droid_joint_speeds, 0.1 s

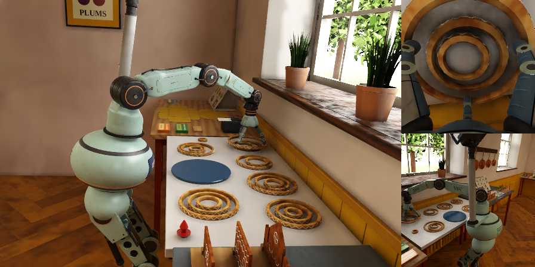R joints -30 68 42 -4 64 -15, 577 354 830, -1 0 -100, 68 73 -1, 142, tips 0 -91 141, 76 42 143, -78 43 142. Torso joints 289. Base. Camera 134 -1335 1359, 10 96 -28, 99 -9 5

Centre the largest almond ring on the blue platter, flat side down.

[0.00, -0.33, 0.39, 0.00, -0.07, 0.00, 0.00, 0.000, 0.000, 0.000, 0.000, 0.000, 0.000, 0.000, 0.000, 0.000, 0.000, 0.000, 0.000, 0.00]
